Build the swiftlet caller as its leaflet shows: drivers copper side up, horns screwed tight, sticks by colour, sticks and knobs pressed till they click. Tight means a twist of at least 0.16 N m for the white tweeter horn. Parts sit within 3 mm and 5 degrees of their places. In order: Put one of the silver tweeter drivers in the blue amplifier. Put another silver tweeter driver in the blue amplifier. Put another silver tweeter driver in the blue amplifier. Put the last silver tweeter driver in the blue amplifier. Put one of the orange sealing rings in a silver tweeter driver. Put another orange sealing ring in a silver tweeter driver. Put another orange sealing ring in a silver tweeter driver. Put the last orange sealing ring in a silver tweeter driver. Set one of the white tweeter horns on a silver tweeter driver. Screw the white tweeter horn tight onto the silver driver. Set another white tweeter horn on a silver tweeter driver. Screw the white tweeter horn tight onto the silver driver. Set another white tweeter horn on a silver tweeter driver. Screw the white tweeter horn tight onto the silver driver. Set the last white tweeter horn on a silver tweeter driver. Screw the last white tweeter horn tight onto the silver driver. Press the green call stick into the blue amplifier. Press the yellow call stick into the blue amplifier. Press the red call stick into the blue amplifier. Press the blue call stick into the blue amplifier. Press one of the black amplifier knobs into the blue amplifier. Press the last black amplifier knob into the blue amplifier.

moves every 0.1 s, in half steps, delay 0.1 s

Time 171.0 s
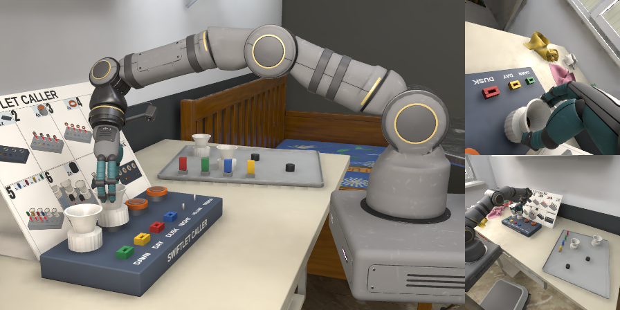C514 R447566466500600500504500400047t513509604i520568606m505569605e518505475

hold
R500494500
R500486500
R500478500
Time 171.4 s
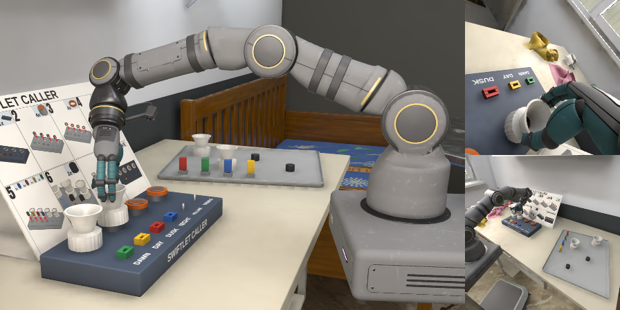C514 R447566466500600500504500400047t513509605i520568606m505569605e518505475

R501474502
R501474502
R501474502
R500478500
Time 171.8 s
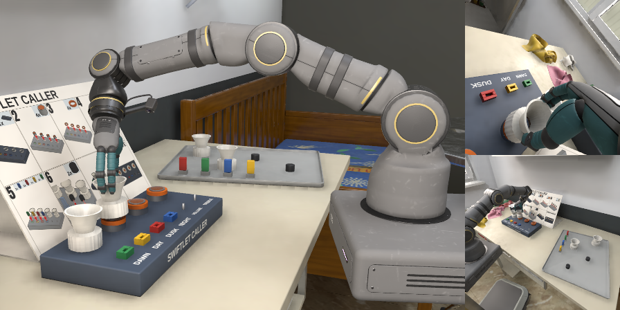C514 R447562466500600500504500400047t513509605i520568606m505569605e518504475

hold
hold
hold
hold
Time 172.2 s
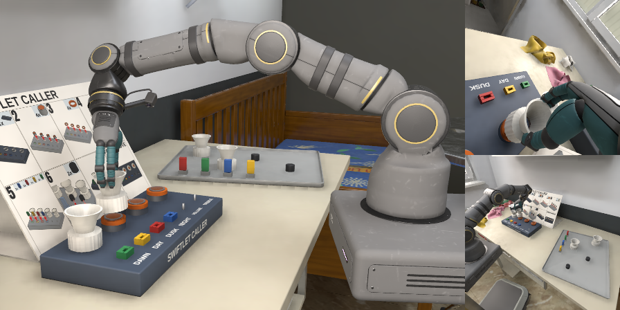C514 R447560466500600500504500400047t513509605i520568606m505569605e519503475

hold
hold
hold
hold
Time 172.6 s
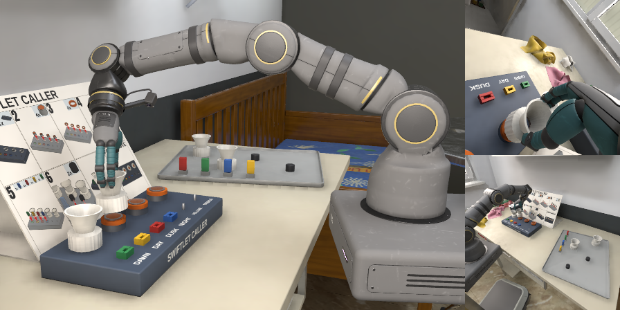C514 R447560466500600500504500400047t513509605i520568606m505569605e519503475

R505500502499500507500e510476493
R508502502500500513500
R508504502
R505510502
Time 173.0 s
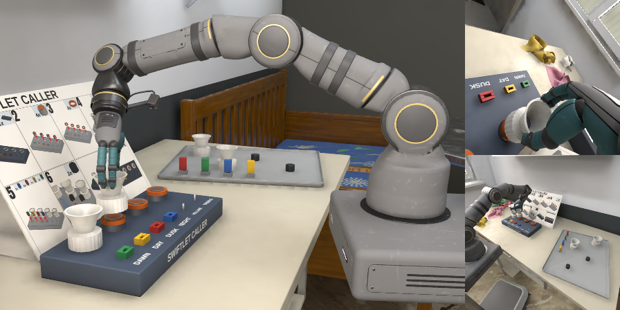C514 R448560466495600500504500400047t513509605i520568606m505569605e520501474

R503516501t499509499
R501520502
R501518502
R500516500
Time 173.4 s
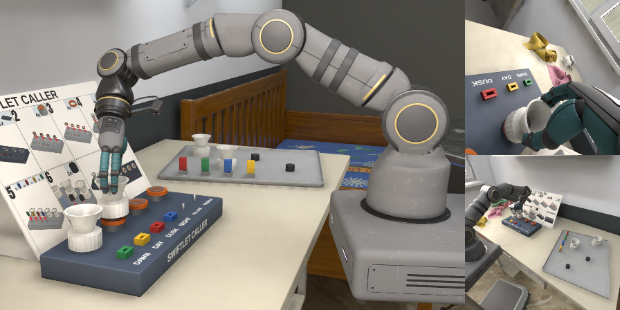C514 R448563467494600500504501400046t512509604i520568606m505569605e521499474

R500514500
R500514500
R500512500
R501512502
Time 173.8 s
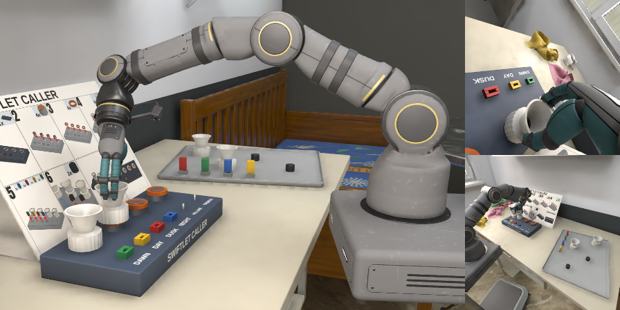C514 R448566467494600500504501400046t512509604i520568606m505569605e520499474

R501510502
R501508502
R500506500
R500502500
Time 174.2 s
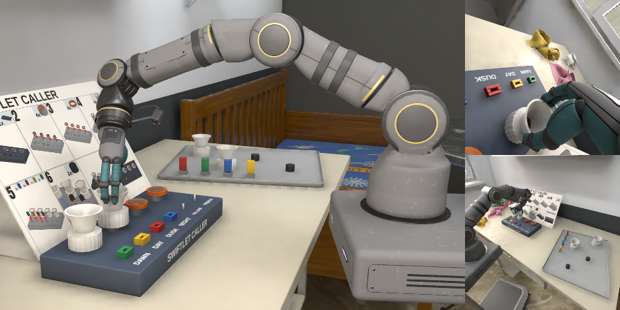C514 R448567467494600500504501400046t512509604i520568606m505569605e520500475

hold
Rt501508500
hold
hold
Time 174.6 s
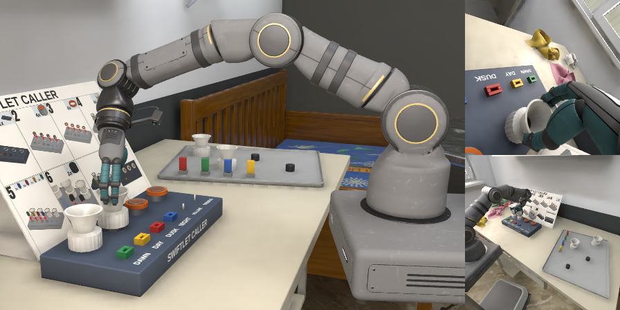C514 R448568467494600500504501400046t512509604i520568606m505569605e520500475

R500500500500534500500
R499500498500568500500
R501498497500604500500
R501498497500622500500
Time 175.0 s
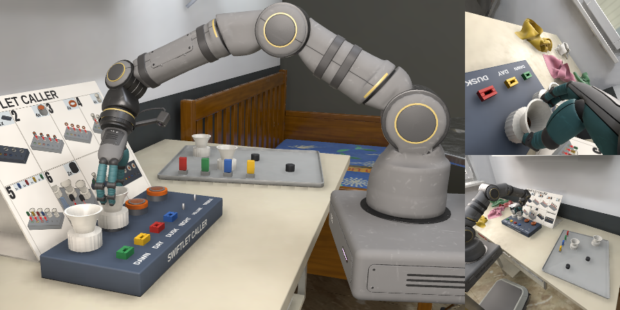C514 R448568466494600502481501402046t512509604i520568606m505569605e522496474

R499500498500634500500
R499500498500638500500
R500500500502638499500
R500502500502636499500
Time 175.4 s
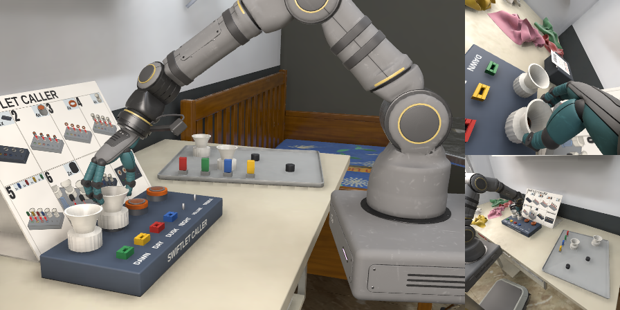C514 R448568466498600505419501442046t512510604i520567606m505568605e533482468

R498502501502628499500t502508499e522494368
R498502501501620502500
R497500504503620501500t502505499i499495499m500494499
R496494505503626501500t501503500
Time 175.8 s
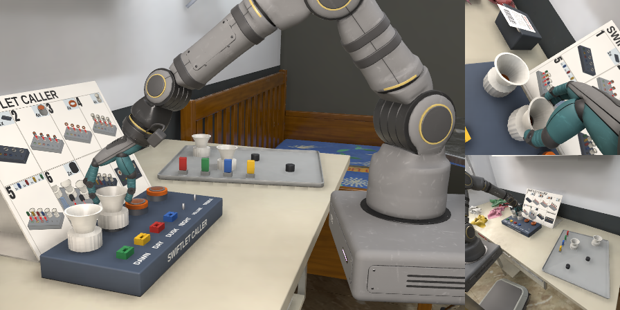C514 R448569466503600504401503512042t513514604i521569606m505568605e537479449

R495490503505632502500t500502500
R494486501508636502500t498502500i499495500m500497500
R496488502507638501500t497504500i499496500
R496490502505638502500i499497500
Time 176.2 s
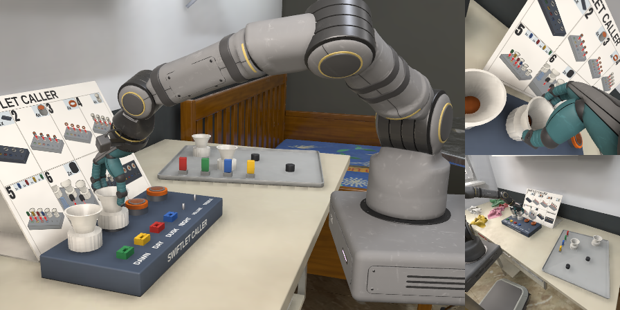C514 R447569466506600502436503577042t514511604i520566605m505566605e535498421

R499492503503632501500t500503500i500499500m500499500
R500492504503622501500t502501500i501500500m500500499
R503490505502592504500t502500500i500501500m500501500
R505486504503548510500t502500500i500501500
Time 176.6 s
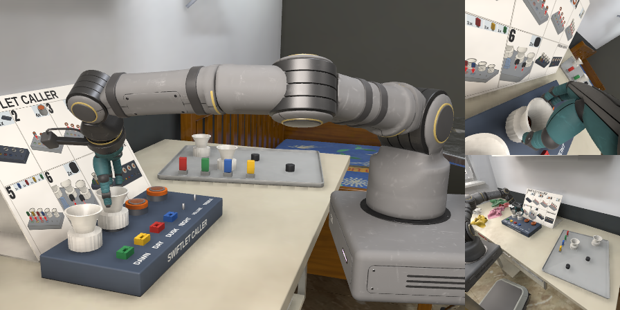C514 R447568466505600499505501600045t513510604i521567605m505568605e524516423

R505484502501496511500t501499500i499502500m500501500e520494473
R505486502500448509500t501499500i500503500m500502500
R504490500500412504500t499494500i499509500m500509499
R503496501501386502500t498491500i499511500m500511499
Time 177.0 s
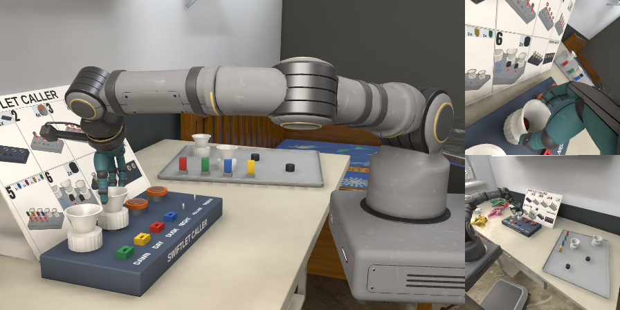C514 R447567466500600500501500600052t516506604i521571605m505571606e524516422

R503500501500372500500t497492500
R504502503500366500500t498497500i500502500m500503500
R504504503500366500500t499501500
R503504501500370500500m500499501
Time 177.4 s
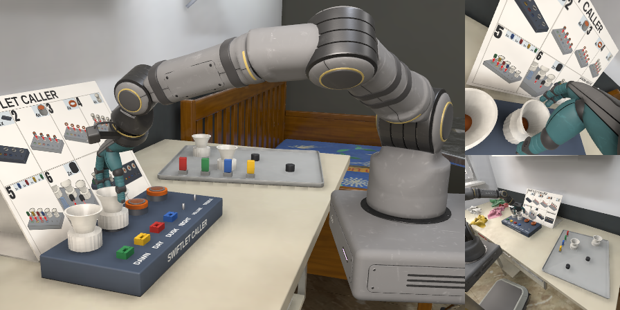C514 R448566467501600499435501576069t513498605i520580605m505580605e535501418

R502502499501374502500i500499500
R498494496499378503500m500499500
R496486497500382504500e501450674
R495480498498378505500e492484645
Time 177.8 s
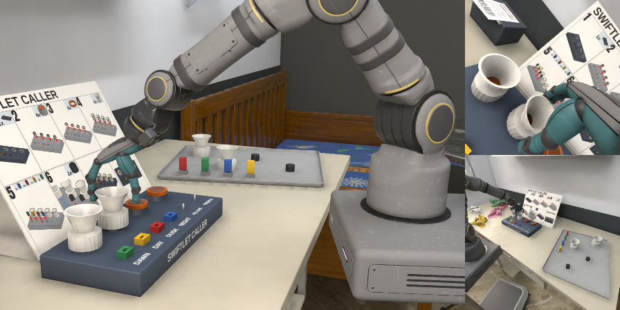C514 R448569467503600500401503515067t513500605i520579605m505579605e537480444

R495484498497370504500e477512613
R493488499496364505500e460536590
R496494500495362503500
R498496501494364501500
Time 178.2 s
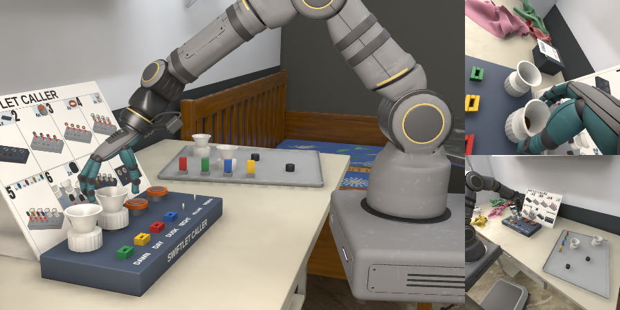C514 R448567466501600502417502445066t513500605i520579605m505578605e535480464

R499496503496364500500t500502500i500498500m500498500
R500498504497374499500t500505500i500495500m500495500
R503498505497388499500m500495500
R503500505499424498500t500504500i500495500m500495500
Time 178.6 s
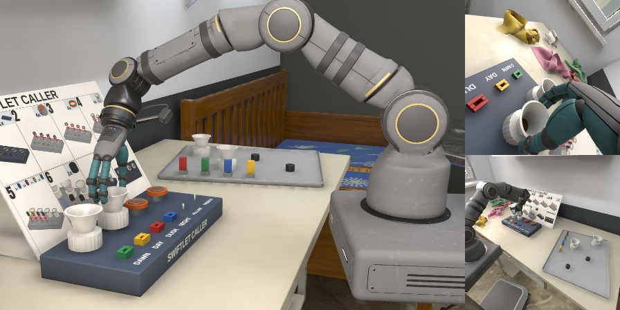C514 R447566466500600501478501402060t513503605i520575605m505575605e524494473

R504500503499458498500t500504500i500495500m500495500
Rt500504500i500495500m500495500
Rt500504500i500501500m500501500
Rt500503500i500499500m500499500
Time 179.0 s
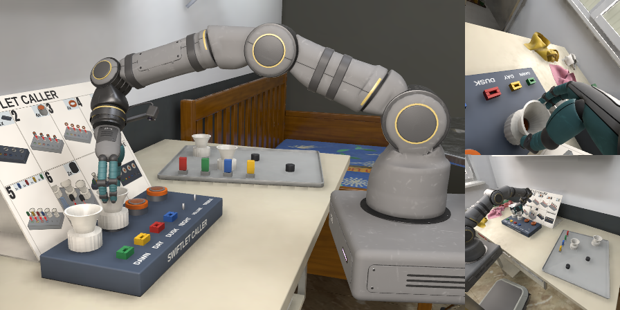C514 R448566466500600500504500400053t513506605i520571605m505571605e518504474

Rt500507500i500497500m500497500
R500498500500516500500t500507500i500495500m500495499
R500498500500546500500t500508500i500495500m500494499
R500498500500582500500
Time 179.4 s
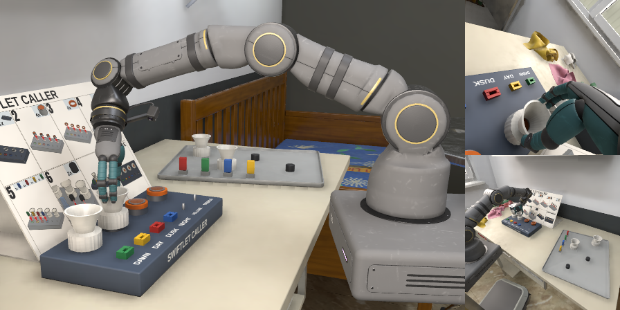C514 R448567467500600500500500400052t513507605i520571605m505571605e518504475

R500498500501610502500t501508500
R500498500501626502500t501509500i499496500e571398464
R501498502501634502500
R501498502500636500500
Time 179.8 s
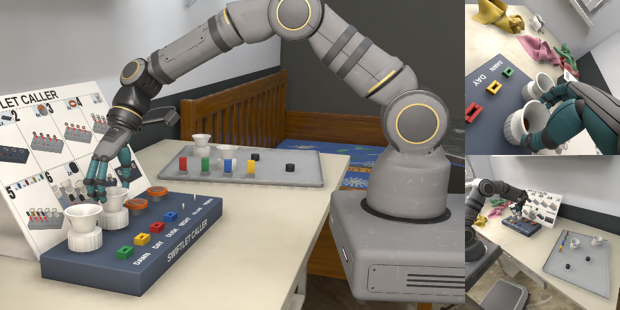C514 R448567466500600500442500419051t513506605i520570605m505570605e527489472

R502500504500638500500
R502500504500634500500
R502502504500626500500
R502504504503620501500e513516347
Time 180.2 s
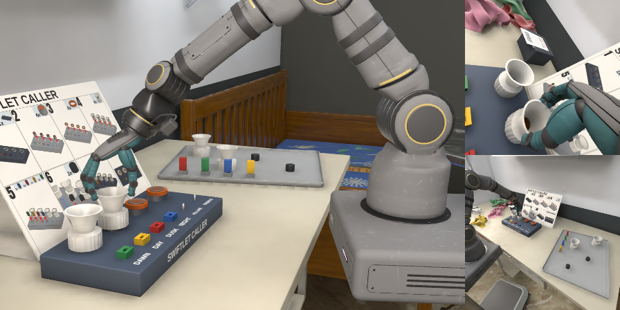C514 R448567466501600500401501484051t513508605i520571605m505571605e537478461

R500502504503620501500
R497496504504624500500t499504500i499493500
R496488500505630502500
R496486500506634503500
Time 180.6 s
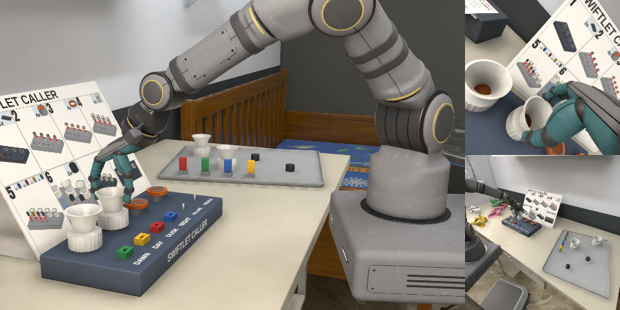C514 R448568467502600497414503551047t514510605i521570605m505569605e537484435

R497486499506636503500t498505499i499496500
R498488501505636502500i499498500m500499500
R501490502504628500500t501503500i500499500
R501492502504614500500t502501501i500501500m500500499
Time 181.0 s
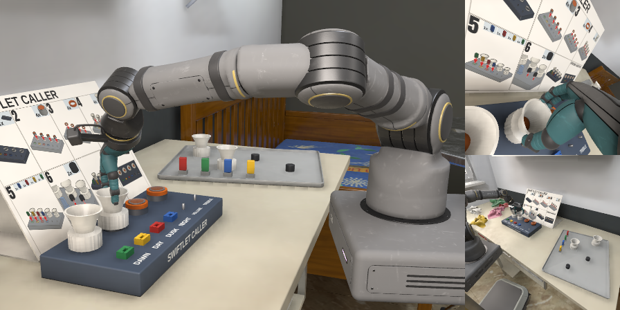C514 R447567466500600499475501597049t512507605i521570606m505569605e532508417

R504494503503574501500t502500501i500501500m500501500
R504496503500528500500t501500500i500501500m500501500e480518518
R503498501499474498500t501499500i500502500m500501500
R501498502499434498500t501496500i500506500m500505500
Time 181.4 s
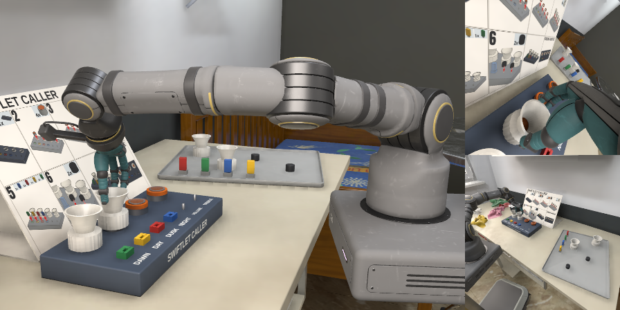C514 R448567466500600500513500599054t513505605i521572606m505571605e524517423

R500498500500400500500t500493500i499508500m500508500
R501500502500382500500t499494500i499505500m500506500
R503500501500370500500t499498500
R504502503500368500500
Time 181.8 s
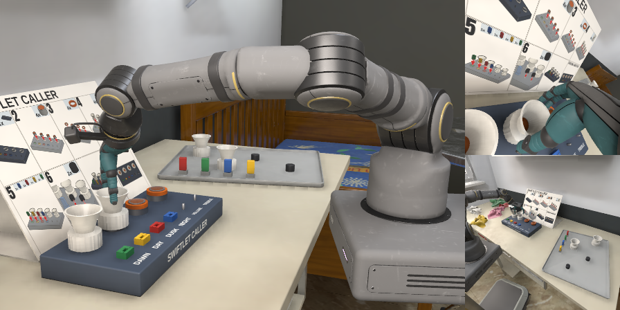C514 R447566466500600499459501591067t514498605i520579606m505578605e532509417

R504504503500368500500
R503504501498372501500t499501499
R500498500499378503500e507396685
R496488497498384505500
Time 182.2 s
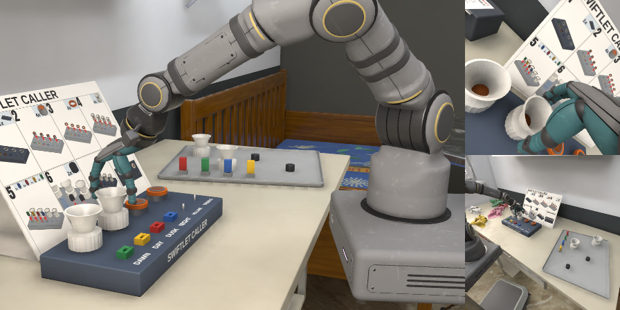C514 R448569467503600499408503539066t513500605i520579606m505578605e537486432

R495484498498386505500
R496484500497380504500
R496488500497374504500
R496492502496368502500
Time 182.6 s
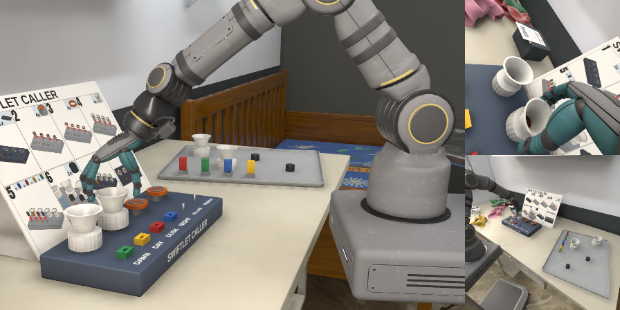C514 R448567466502600502404502473066t512500604i520579606m505578605e537478459

R496494502495366503500
R499496503496364500500e432582550
R500498504496368500500t500505500i500498499m500496500
R502500504497378499500t500506500i500497499m500495500
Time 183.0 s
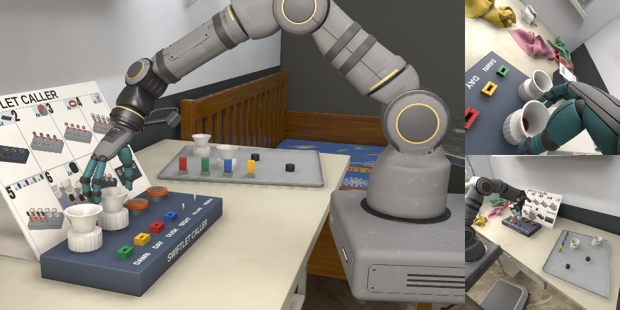C514 R447566466499600501450501414066t512500604i520578606m505578605e529486471

R502500504499398498500t500506500i500496500m500495500
R502500504499434498500t500506500i500494500m500495500
Rt500502500i500494500m500495500
R503500501t500500501i500495500m500495500
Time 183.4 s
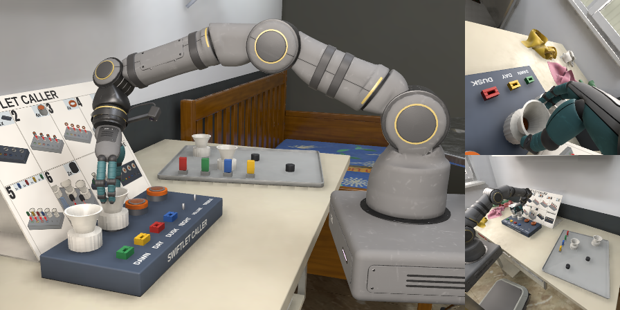C514 R447567467500600500502500400054t513506604i520573605m505572605e519503475

Rt500503500i500499500m500499500
Rt500509500i500498500m500498499
R501500502500502500500t500512499i500498500m500497499
R500498500500524500500i500497500
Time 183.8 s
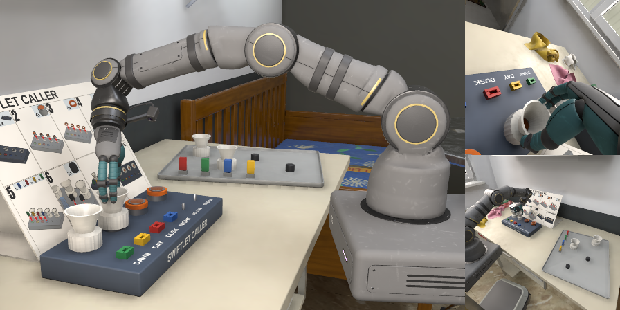C514 R448567467500600500504500400052t513507604i520572605m505572605e518504475

R500498500500556500500i500496500m500495500
R499498498500592500500
R500498500500616500500i499496500
R500498500500630500500e571400459
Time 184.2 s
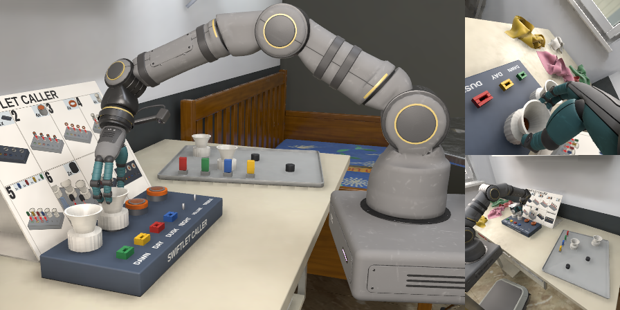C514 R447567467500600500470500405051t513507604i521571605m505571605e522496474

R500498500500636500500
R501498502500638500500
R501500502502638499500
R501500502502632499500
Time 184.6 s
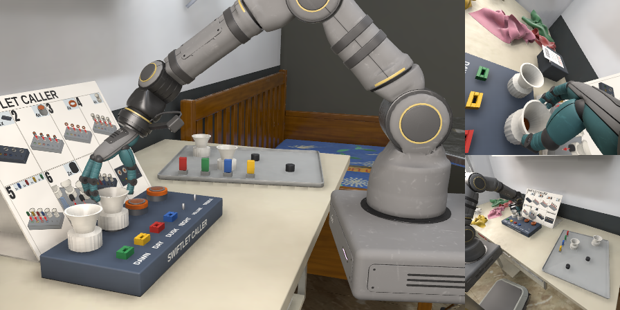C514 R448567466501600500412500453051t512507604i520571605m505571605e533481467

R501502502503622501500
R501502502501616502500
R499502503503618501500t501506500i499495500e503566308
R497494504503624501500i499494500
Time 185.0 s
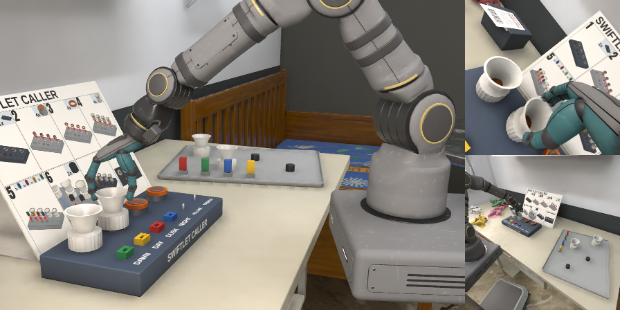C514 R448568466502600498403502523048t513511604i520572605m505571606e538479449

R496486500505632502500
R496484500506636503500t499504500
R496486500508638502500t499506500i499496500
R497488499505634502500t500505500i499498500m500499500
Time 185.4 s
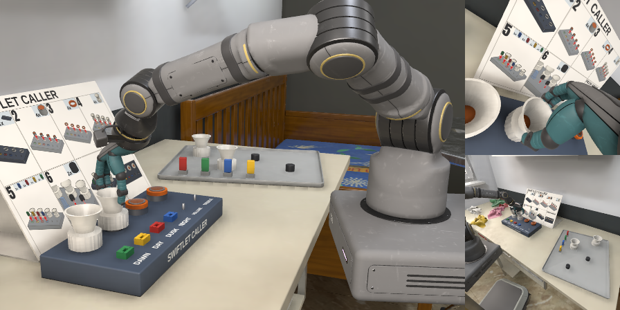C514 R448568467501600498444502583048t513509604i520570605m505568605e535498420

R498490501504626500500t501503500i500499500m500499500
R501492502504606498500t502501500i500501500m500500499
Rt502500500i500501500m500501500
R504496503502518499500t502500500i500502500m500501500
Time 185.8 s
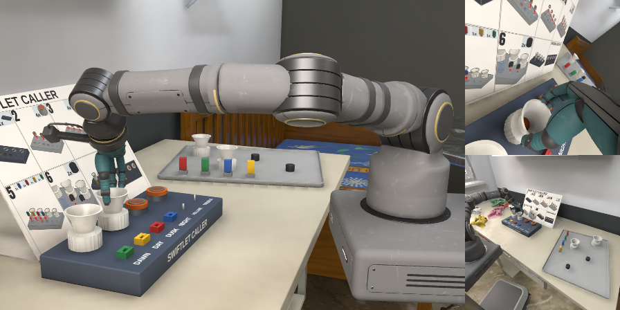C514 R447567466500600500510500599052t513507605i520571605m505571606e525515421

R504498503500466500500t501499500i500502500m500502500e526486472
R503498501499426498500t500496500i500506500m500506500
R501498502499396498500t499493500i500507500m500508499
R501500502500378500500t498493500i500504500e565414474
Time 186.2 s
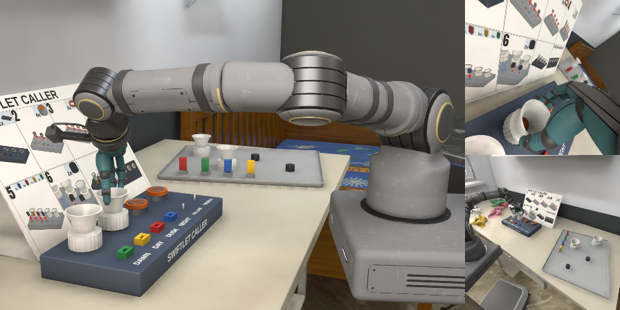C514 R447567466500600500491500600059t514504605i520576606m505575606e527515420

R501502502500370500500t499497500m501503500
R504502503500366500500
R504504503500370500500
R503502501498374501500t500501500m500499500
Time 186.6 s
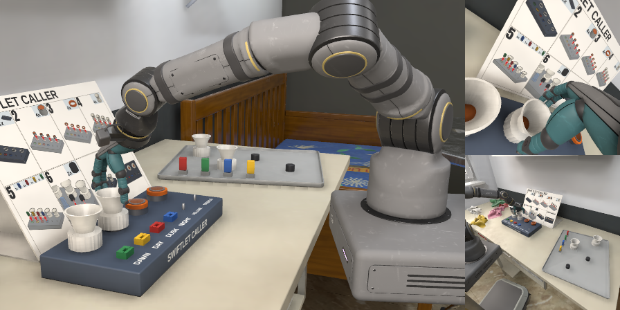C514 R448567467501600499426501567067t513499605i520578606m506579606e536498420

R499496498499380503500
R496488497498384505500
R496482500498384505500e497470658
R496484500497378504500
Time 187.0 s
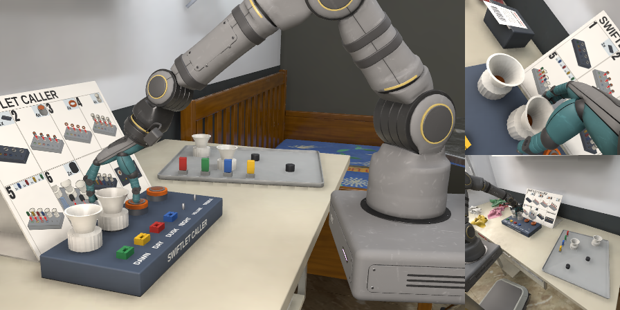C514 R448569466502600501400502505066t513500605i520578606m505579605e537479448

R494488501497370504500
R496492500495366503500
R496494502494364501500
R499496503496364500500
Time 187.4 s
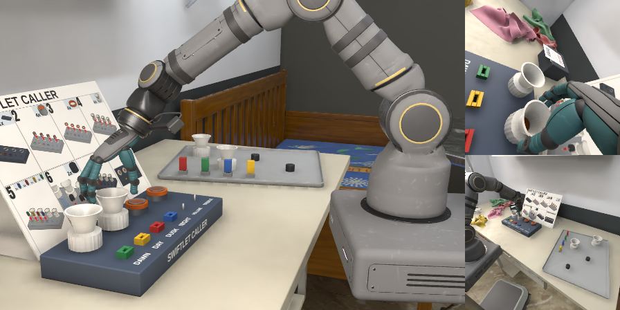C514 R448567466500600502423501437066t513500605i520578606m505579605e534481467

R500498504497368499500t500504500i500496500m500495500
R501500506497380499500
R503500505497406499500t500504500i500496500m500495500
R503500505499444498500t500504500i500496500m500495500
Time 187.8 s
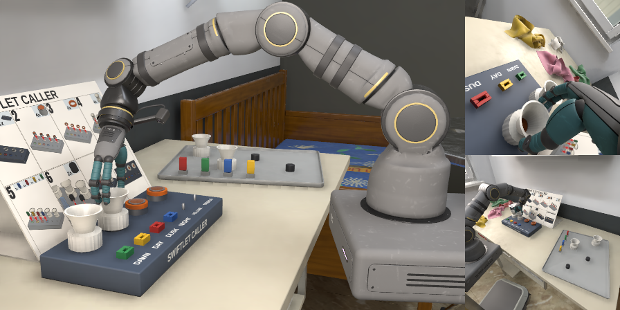C514 R447567466499600500486500401059t513503605i520575605m505574605e522496474

R504500503499474498500t499504500i500496500m500495500
Rt499504500i500496500m500495500
Rt500499500i500495500m500501500
Rt500503500i500499500m500498499
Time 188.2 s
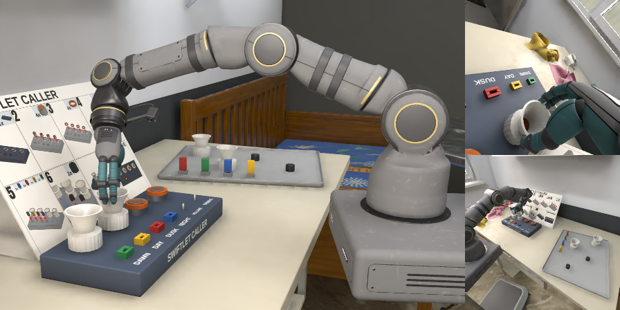C514 R448567467500600500504500400054t513505605i520571605m505571606e518504475

R501498502500504500500t501507500i499498500m500496499
R500498500500530500500t501509500m500495499
R500498500500564500500t500509500i499496500m500495500
R500498500500598500500m500494500e558402480
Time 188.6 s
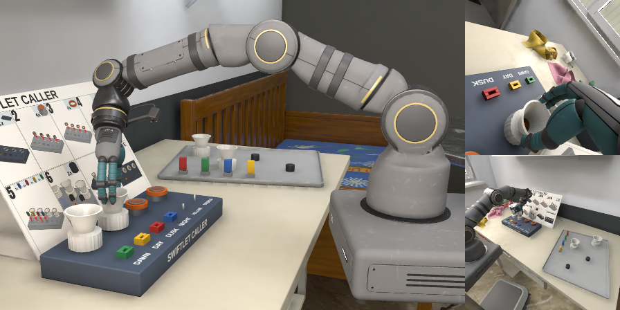C514 R448567467500600500496500400052t513507605i520571605m505571605e519503475

R500498500500620500500i500496500
R500498500500632500500m500495499
R501498502500638500500
R501498502500638500500
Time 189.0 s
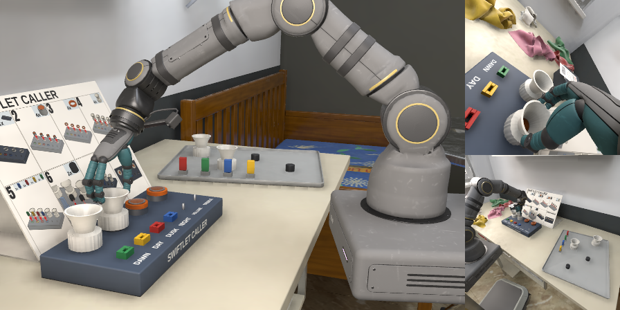C514 R448567466500600500434500425051t513506605i520570606m505570606e529487471

R502500504502638499500
R502502504502630499500
R502502504503622501500
R502504504503616501500e507534328
